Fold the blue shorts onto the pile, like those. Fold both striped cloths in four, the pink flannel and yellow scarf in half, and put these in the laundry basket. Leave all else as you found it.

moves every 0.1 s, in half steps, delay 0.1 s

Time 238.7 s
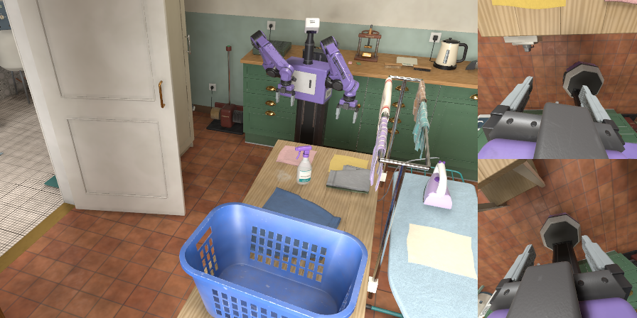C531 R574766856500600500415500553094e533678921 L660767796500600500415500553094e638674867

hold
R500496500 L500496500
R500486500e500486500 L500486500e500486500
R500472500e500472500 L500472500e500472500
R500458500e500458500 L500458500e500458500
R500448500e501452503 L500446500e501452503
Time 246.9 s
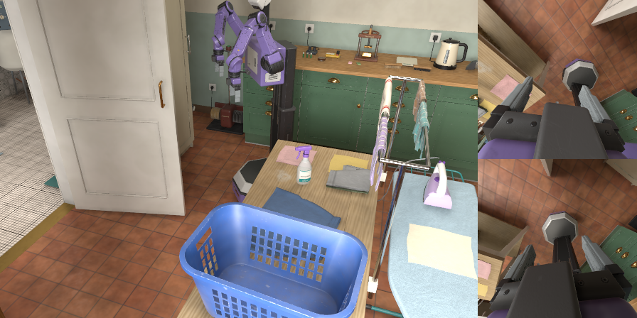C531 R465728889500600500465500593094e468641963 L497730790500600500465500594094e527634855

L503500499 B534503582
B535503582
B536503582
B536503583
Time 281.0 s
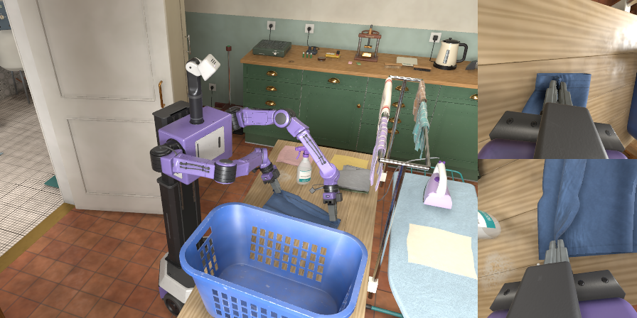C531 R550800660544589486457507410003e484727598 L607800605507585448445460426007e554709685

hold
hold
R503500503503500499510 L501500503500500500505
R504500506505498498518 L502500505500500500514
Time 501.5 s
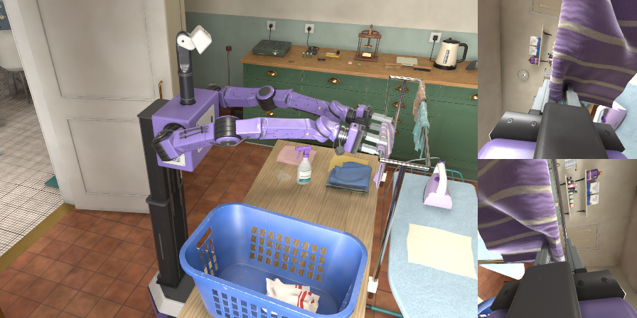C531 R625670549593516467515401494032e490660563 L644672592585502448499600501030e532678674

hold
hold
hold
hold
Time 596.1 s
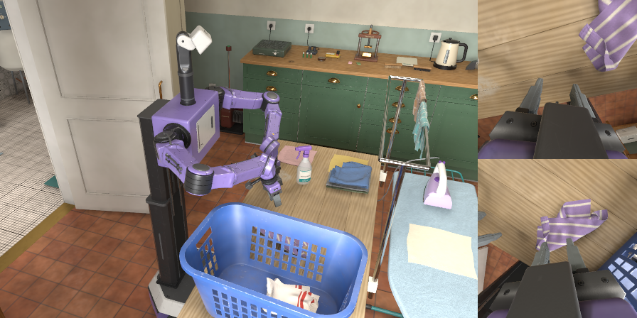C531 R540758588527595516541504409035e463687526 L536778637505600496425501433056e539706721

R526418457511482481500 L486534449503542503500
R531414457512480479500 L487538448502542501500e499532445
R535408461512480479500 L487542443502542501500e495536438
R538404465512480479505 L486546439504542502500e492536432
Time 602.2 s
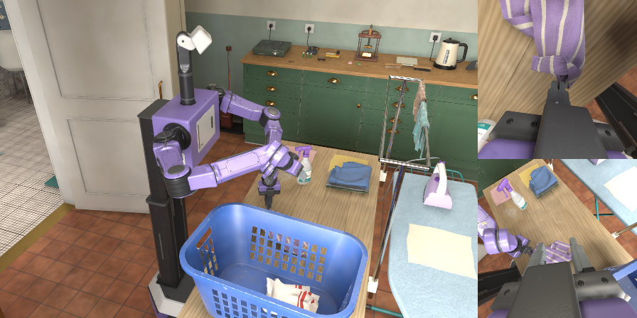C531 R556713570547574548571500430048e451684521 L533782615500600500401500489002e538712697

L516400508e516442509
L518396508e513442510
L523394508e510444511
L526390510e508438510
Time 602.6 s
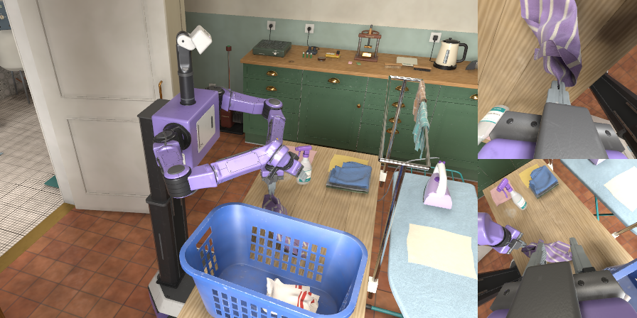C531 R556713570547574548571500430048e451684521 L537763616500600500401500489002e541701700

L528388511e507434510
L530386512e502436510
L531384510e500438509
L530384512e497436505
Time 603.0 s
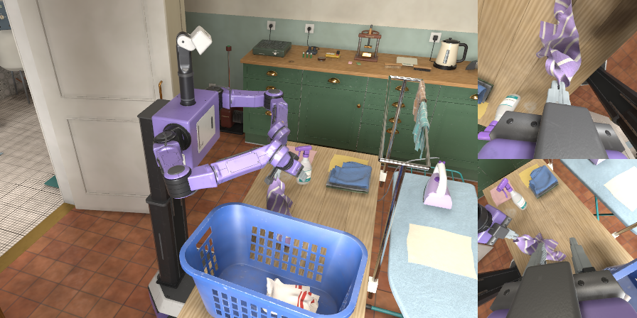C531 R556713570547574548571500430048e451685521 L542742618500600500401500489002e541689702

L532384512e494430508
L529384513e491434505
L529382513e489436506
L525384512498500499500e487440505
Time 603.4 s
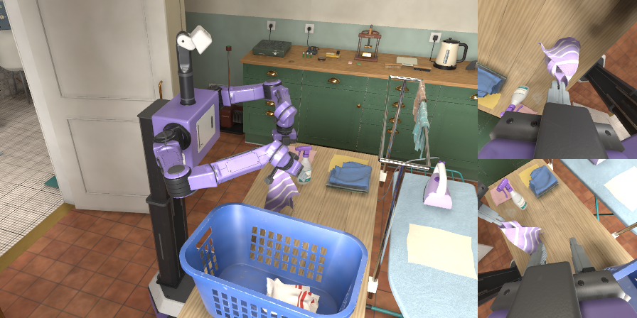C531 R556713570547574548571500430048e451684521 L548720620500600500401500489002e540677703

L525386514e484440501
L525390514496500498500e482440501
L523392513e480444500
L523394513496500498500e479446497
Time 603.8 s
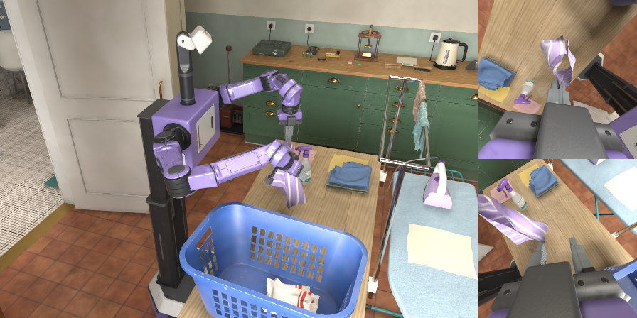C531 R556713570547574548571500430048e451684521 L552699623500600498401500489002e537666704

L520398514496500498500e478450494
L520402514e476452491
L518406513497500501500
L518408513496500500500
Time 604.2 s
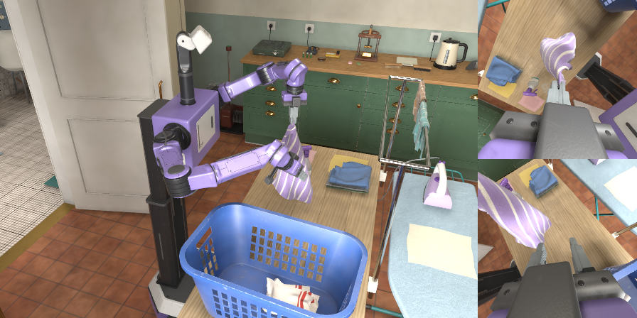C531 R556713570547574548571500430048e451684521 L556680625500600496401500489002e532656702

L518410513
L518412513
L515418511498500499500e457448474
L510444507
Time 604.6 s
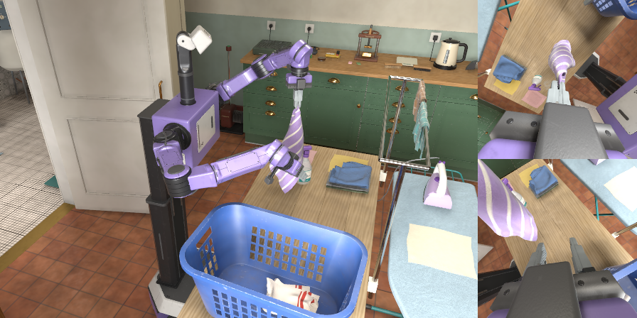C531 R556713570547574548571500430048e451684521 L559663628500600494401499489002e526647698

L505474504
hold
hold
hold
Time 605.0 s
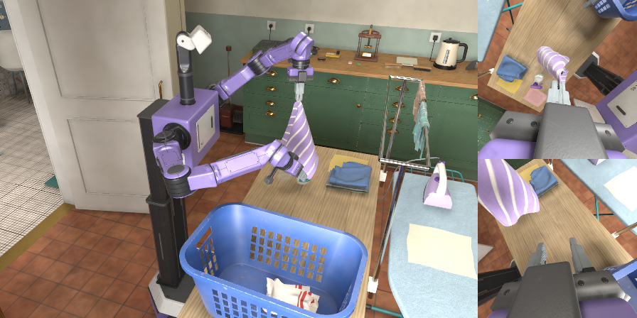C531 R556713570547574548571500430048e451684521 L560660628501600494401500489002e524645697

hold
hold
hold
hold
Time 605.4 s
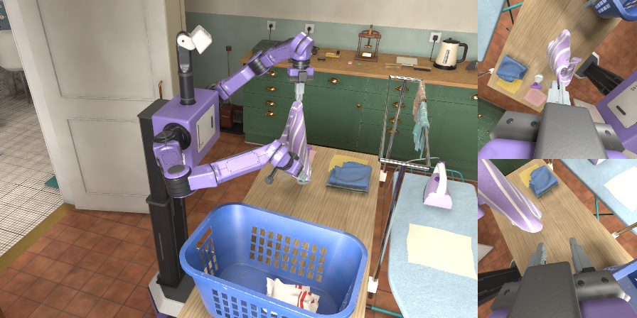C531 R556713570547574548571500430048e451684521 L560660628501600494401500489002e524645697

L500500500498500499500
hold
hold
hold
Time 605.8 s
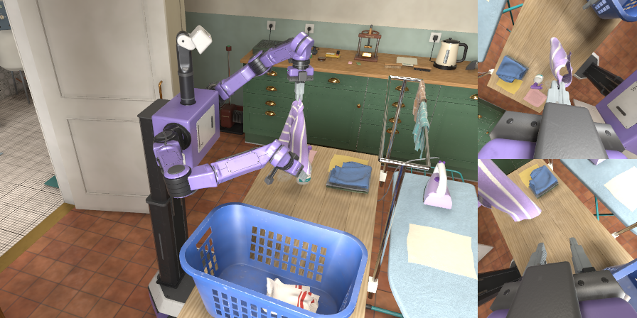C531 R556713570547574548571500430048e451684521 L560660628501600493401500489002e524645697

hold
hold
hold
hold
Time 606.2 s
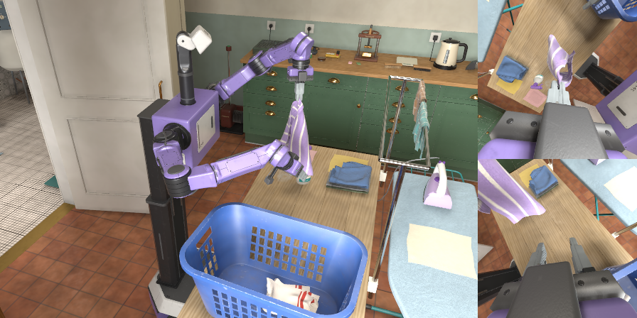C531 R556713570547574548571500430048e451684521 L560660628501600493401500489002e524645697

hold
hold
hold
hold
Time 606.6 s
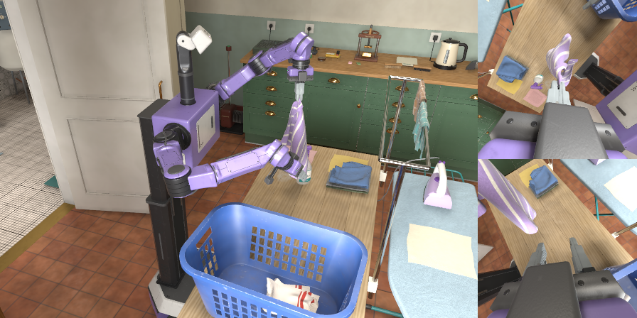C531 R556713570547574548571500430048e451684521 L560660628501600493401500489002e524645697

hold
hold
hold
hold
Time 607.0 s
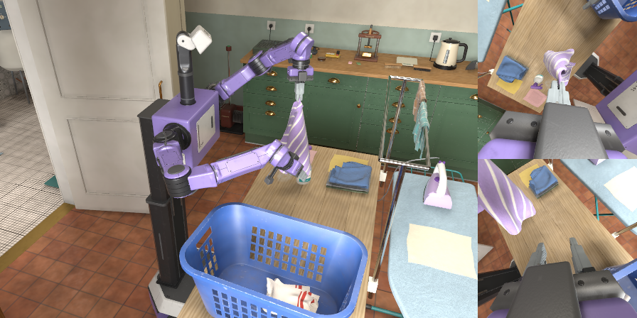C531 R556713570547574548571500430048e451684521 L560660628501600493401500489002e524645697

hold
hold
hold
hold
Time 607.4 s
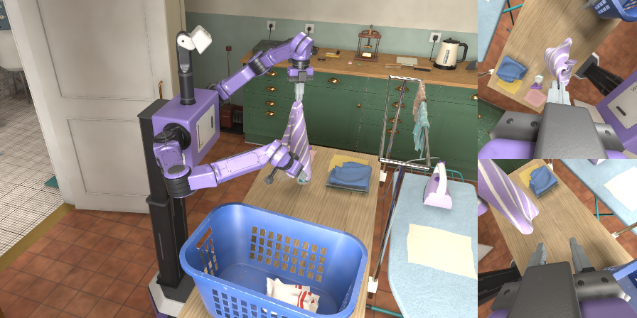C531 R556713570547574548571500430048e451684521 L560660628501600493401500489002e524645697

hold
hold
hold
hold
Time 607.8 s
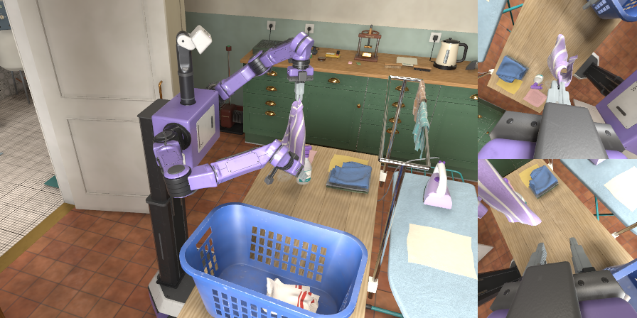C531 R556713570547574548571500430048e451684521 L560660628501600493401500489002e524645697

hold
hold
hold
hold
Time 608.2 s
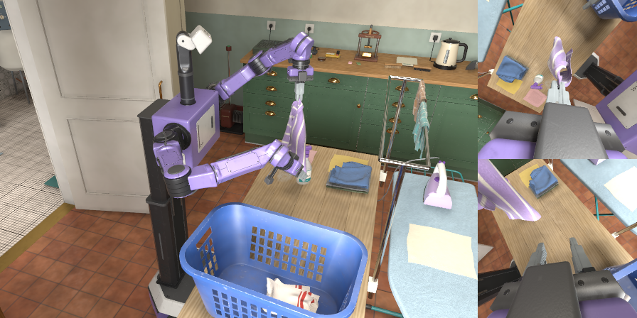C531 R556713570547574548571500430048e451684521 L560660628501600493401500489002e524645697

hold
hold
hold
hold
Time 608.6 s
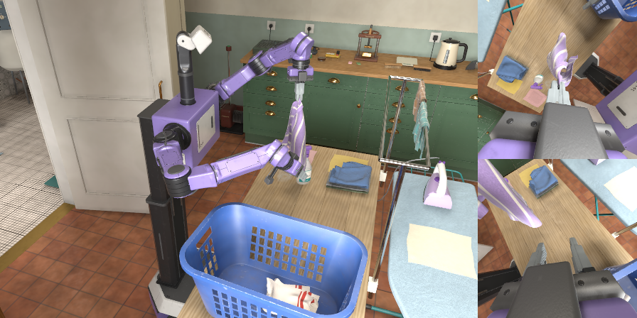C531 R556713570547574548571500430048e451684521 L560660628501600493401500489002e524645697

hold
hold
hold
hold
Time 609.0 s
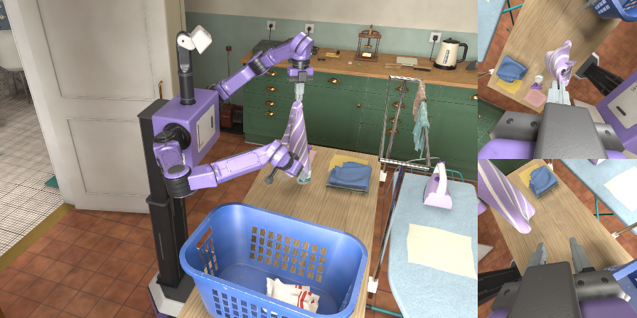C531 R556713570547574548571500430048e451684521 L560660628501600493401500489002e524645697

hold
hold
hold
hold
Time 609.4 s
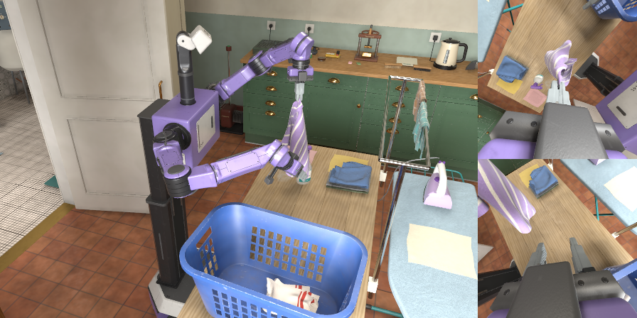C531 R556713570547574548571500430048e451684521 L560660628501600493401500489002e524645697

hold
hold
hold
hold
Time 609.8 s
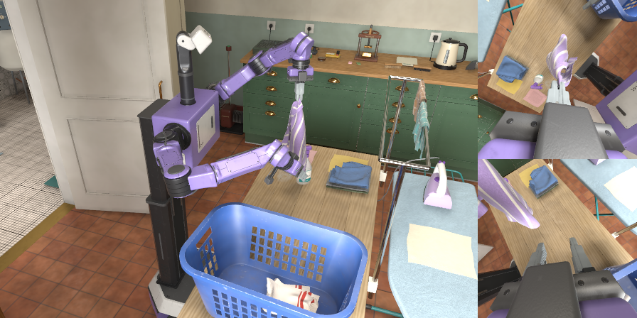C531 R556713570547574548571500430048e451684521 L560660628501600493401500489002e524645697

hold
hold
hold
hold
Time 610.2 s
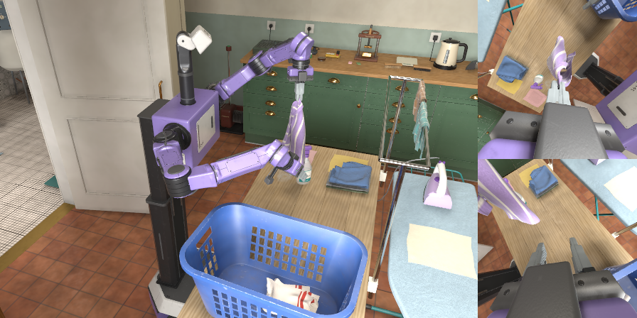C531 R556713570547574548571500430048e451684521 L560660628501600493401500489002e524645697

hold
hold
hold
hold
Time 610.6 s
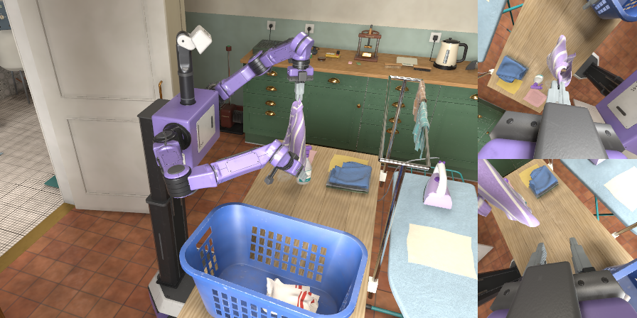C531 R556713570547574548571500430048e451684521 L560660628501600493401500489002e524645697

hold
hold
hold
hold
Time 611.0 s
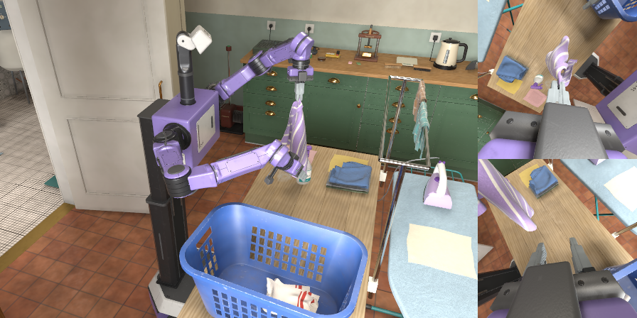C531 R556713570547574548571500430048e451684521 L560660628501600493401500489002e524645697

hold
hold
hold
hold
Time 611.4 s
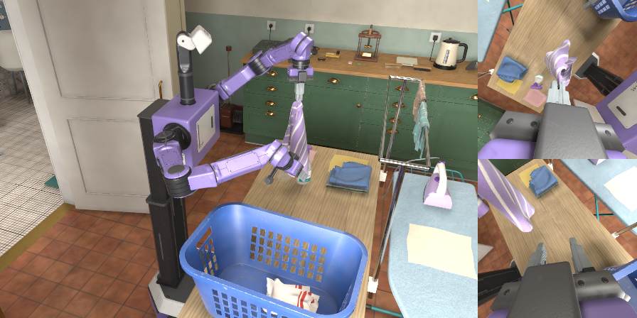C531 R556713570547574548571500430048e451684521 L560660628501600493401500489002e524645697

hold
hold
hold
hold
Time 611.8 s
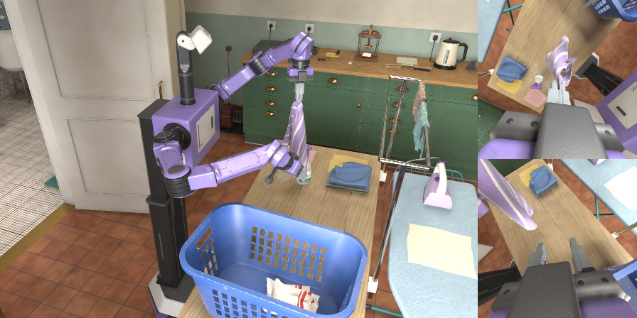C531 R556713570547574548571500430048e451684521 L560660628501600493401500489002e524645697

hold
hold
hold
hold
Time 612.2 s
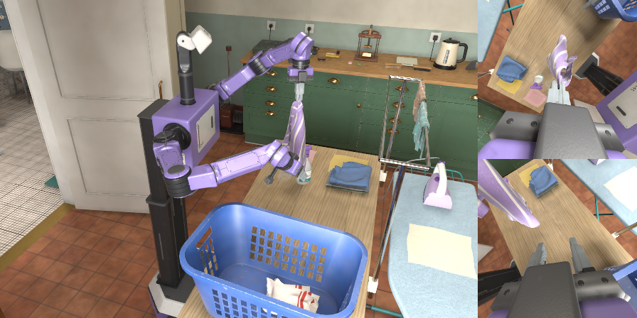C531 R556713570547574548571500430048e451684521 L560660628501600493401500489002e524645697

hold
hold
hold
hold
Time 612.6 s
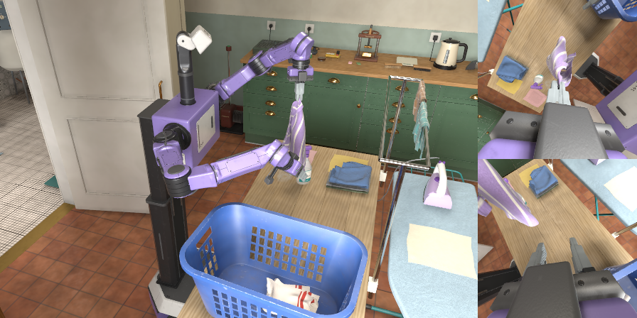C531 R556713570547574548571500430048e451684521 L560660628501600493401500489002e524645697

hold
hold
hold
hold
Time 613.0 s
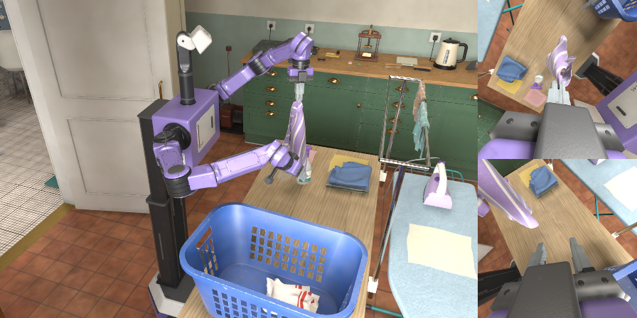C531 R556713570547574548571500430048e451684521 L560660628501600493401500489002e524645697

hold
hold
hold
hold
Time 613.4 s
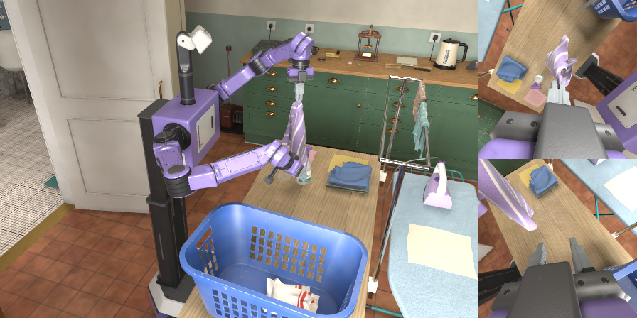C531 R556713570547574548571500430048e451684521 L560660628501600493401500489002e524645697

hold
hold
hold
hold
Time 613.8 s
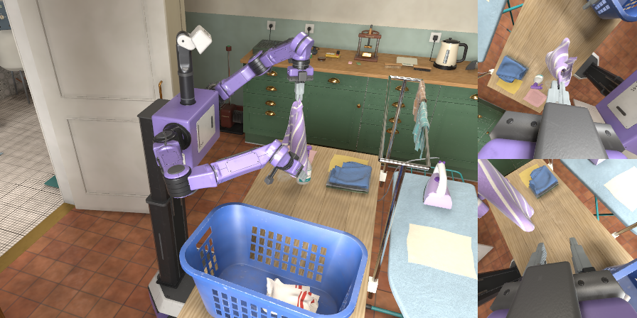C531 R556713570547574548571500430048e451684521 L560660628501600493401500489002e524645697

hold
hold
hold
hold
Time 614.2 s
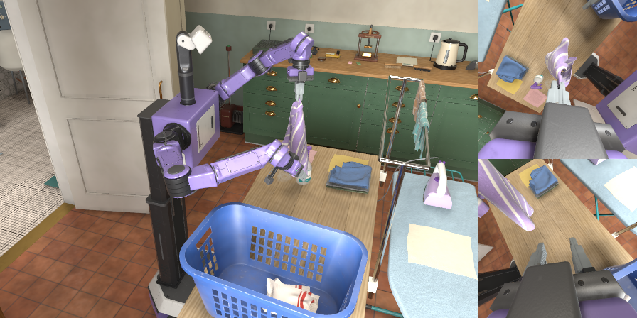C531 R556713570547574548571500430048e451684521 L560660628501600493401500489002e524645697

hold
hold
hold
hold
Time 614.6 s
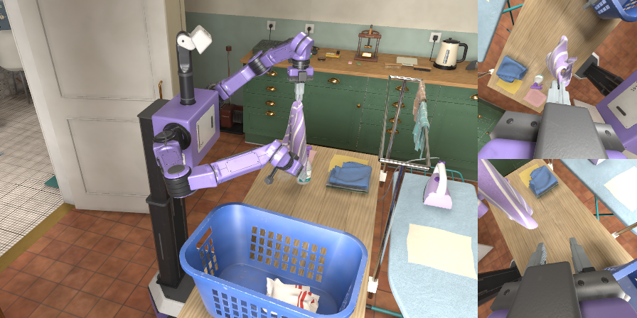C531 R556713570547574548571500430048e451684521 L560660628501600493401500489002e524645697

hold
hold
hold
hold
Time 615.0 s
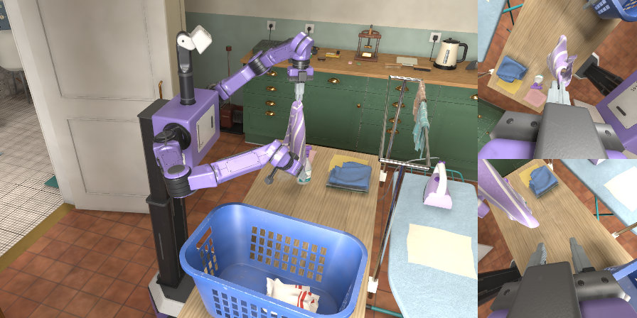C531 R556713570547574548571500430048e451684521 L560660628501600493401500489002e524645697

hold
hold
hold
hold
hold
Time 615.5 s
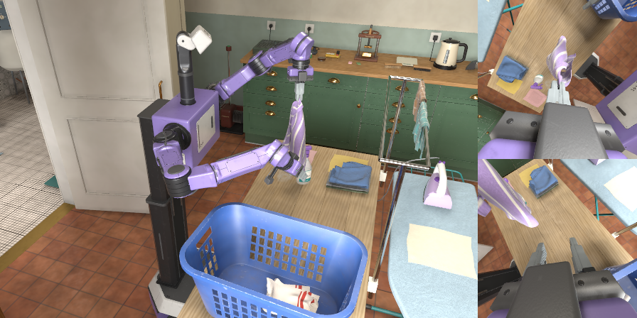C531 R556713570547574548571500430048e451684521 L560660628501600493401500489002e524645697

hold
hold
hold
hold
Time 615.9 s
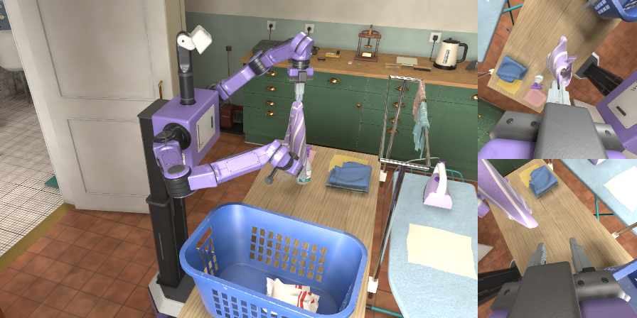C531 R556713570547574548571500430048e451684521 L560660628501600493401500489002e524645697

hold
hold
hold
hold
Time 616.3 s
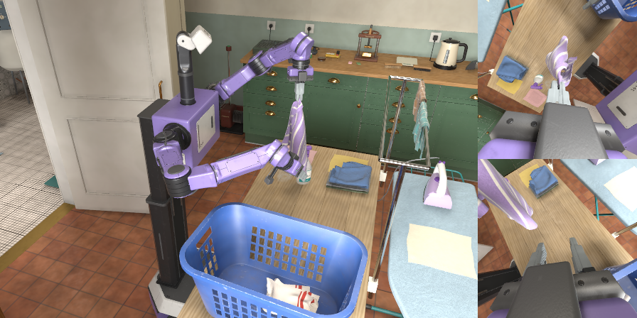C531 R556713570547574548571500430048e451684521 L560660628501600493401500489002e524645697

hold
hold
hold
hold
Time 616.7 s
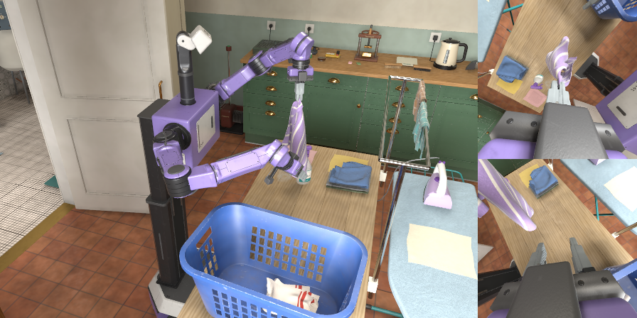C531 R556713570547574548571500430048e451684521 L560660628501600493401500489002e524645697

hold
hold
hold
hold
hold
